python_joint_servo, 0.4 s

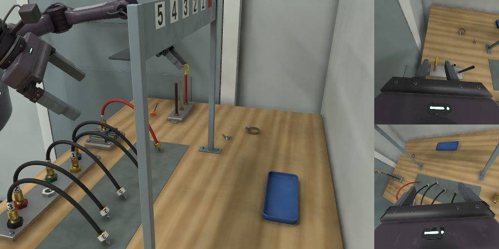R joints 87 118 -34 140 -73 29 -35, 359 -346 283, 72 17 -68, -9 -94 -33, 110. L joints 105 54 -94 82 -54 6 -85, 697 248 174, 63 -33 -70, -47 -88 0, 42. Torso joints 581. Base. Camera 419 -1005 493, 21 89 -40, 97 -24 0
right.servo_j([1.526, 2.062, -0.595, 2.451, -1.275, 0.499, -0.610])
right.gripper.move(0.110)
left.servo_j([1.826, 0.934, -1.637, 1.432, -0.935, 0.096, -1.483])
left.gripper.move(0.042)
torso.move(0.581)
base.move(0.000, 0.000, 0.000)

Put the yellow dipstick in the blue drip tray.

right.servo_j([1.528, 2.063, -0.595, 2.452, -1.275, 0.501, -0.610])
left.servo_j([1.800, 0.900, -1.645, 1.391, -0.909, 0.094, -1.492])
left.gripper.move(0.002)
